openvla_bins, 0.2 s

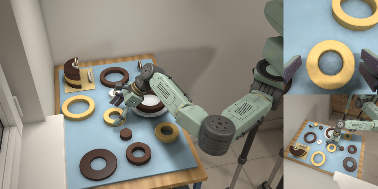R -111 77 1271, -62 63 47, -11 -66 75, 106. Base. Camera 943, 0 -75 -66

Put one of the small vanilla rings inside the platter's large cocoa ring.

128 128 128 128 128 128 166 128 128 128
